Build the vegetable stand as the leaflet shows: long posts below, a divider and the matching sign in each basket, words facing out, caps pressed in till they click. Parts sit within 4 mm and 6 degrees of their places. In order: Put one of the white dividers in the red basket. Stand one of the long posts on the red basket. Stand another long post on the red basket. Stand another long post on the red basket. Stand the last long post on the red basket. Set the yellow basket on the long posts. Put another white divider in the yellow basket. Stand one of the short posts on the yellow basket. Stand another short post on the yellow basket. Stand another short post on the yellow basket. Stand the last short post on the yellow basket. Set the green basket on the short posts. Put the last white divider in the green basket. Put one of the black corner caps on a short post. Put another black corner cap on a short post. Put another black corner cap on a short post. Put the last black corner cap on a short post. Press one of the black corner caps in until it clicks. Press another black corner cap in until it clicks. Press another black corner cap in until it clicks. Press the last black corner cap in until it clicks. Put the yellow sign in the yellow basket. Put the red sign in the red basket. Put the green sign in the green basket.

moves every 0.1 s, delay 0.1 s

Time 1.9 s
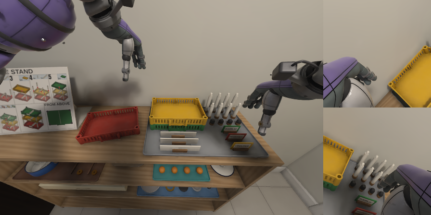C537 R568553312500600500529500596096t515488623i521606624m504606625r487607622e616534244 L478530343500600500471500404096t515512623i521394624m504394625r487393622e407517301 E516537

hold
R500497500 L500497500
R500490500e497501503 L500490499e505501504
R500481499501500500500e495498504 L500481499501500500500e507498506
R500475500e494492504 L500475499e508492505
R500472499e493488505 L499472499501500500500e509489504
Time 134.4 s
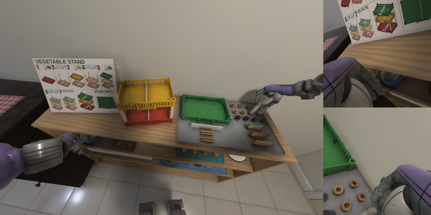C550 R633609350500600500464500593026t515526625i524567626m506568625r490540566e621541262 L409622296500600500569500428026t515474624i524433625m506433626r490460566e375539236 E496550

R499509500t500505500i500494500m500495500
Rt500505500i499494500m500495500
Rt500505500i499494500m500495500
Rt500505500i500493500m500495500
Rt500500499i500499499m500495500
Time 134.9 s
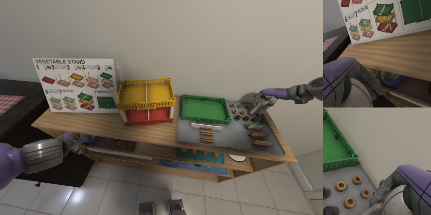C550 R632612350500600500464500593013t515532625i524559626m506561625r490540566e621542262 L409622296500600500569500428026t515474624i524433625m506433626r490460566e375539236 E496550

Rt501505498i499496498m500499499
Rt501513496i498494497m500497497r500500498
Rt502516496i499493498m500496498r500500497
R500496500t501514496m500495498
R501491500i499492498r500500497
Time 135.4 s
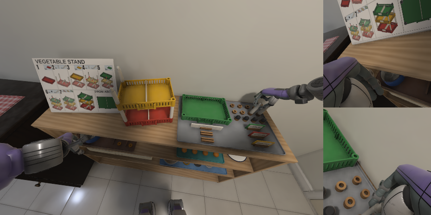C550 R633612350500600500464500593010t515534624i524558626m506560625r490541564e621542262 L409622296500600500569500428026t515474624i524433625m506433626r490460566e375539236 E496550

R501485500i498492497m500493497r500500497
R499482500t502512496
R493481501501499500500t503513496r500500497
R485482502501498501500
R473481505502498502500r500501497
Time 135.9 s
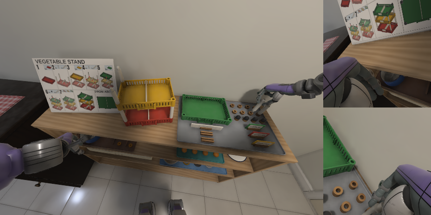C550 R631604350500600501463499593009t514534624i524557625m506560625r490541560e622539260 L409622296500600500569500428026t515474624i524433625m506433626r490460566e375539236 E496550

R463481507503498502500r500501497
R456481508504497502500t503514496
R452481508504496502500
R451482508504496503500t503515495i498492497r500501499
R452483508504496503500i498491497m500493497
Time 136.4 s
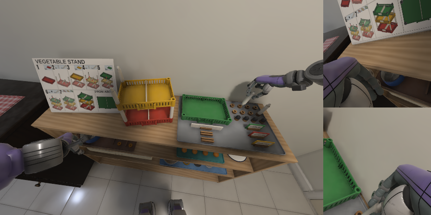C550 R609594354496600506458493590009t515534624i524557626m506560625r490542556e623536257 L409622296500600500569500428026t515474624i524433625m506433626r490460566e375539236 E496550

R451483509504496503500t503516495m500492497r500501499
R450483509504496503500m499492496
R450483509504496503500m499492496e496499512
R451483508504496503500
R452483508504496503500
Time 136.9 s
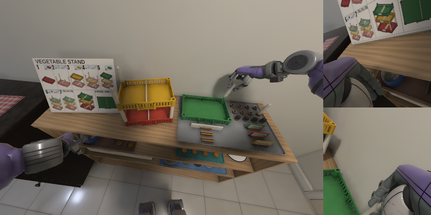C550 R583585359491599513452484586009t515534624i525557626m506559625r490543555e621536263 L409622296500600500569500428026t515474624i524433625m506433626r490460566e375539236 E496550

R452484508503497502500
R451483509504497502500
R450483509504496503500
R450483509504496503500
R451483509504496502500e486500525
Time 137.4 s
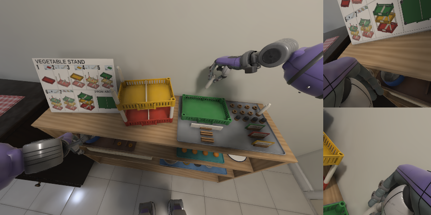C550 R557576364485597519448476582009t515534624i525557626m506559625r490543555e616538274 L409622296500600500569500428026t515474624i524433625m506433626r490460566e375539236 E496550

R451483508504496502500
R451483508504496503500
R450484509505496503500
R451486509505496503500
R454489508504497503500
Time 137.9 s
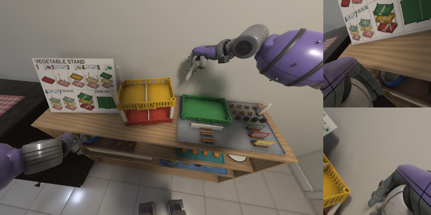C550 R528566369479594526443467575009t515534624i525557626m506559625r490543555e606539288 L409622296500600500569500428026t515474624i524433625m506433626r490460566e375539235 E496550

R461493507503497502500e479500520
R472501505503497502500
R485508503
R495509501501499501500t504516495i497490497
hold
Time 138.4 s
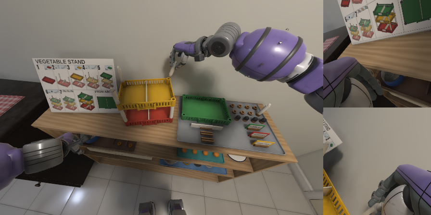C550 R515567372476593528441463572009t515534624i525557626m506559625r490543555e599541294 L409623296500600500569500428026t515474624i524433625m506433626r490460566e375539236 E496550

R500499500501500500500
hold
Rt503517494i498489496
hold
R500502501498499501500
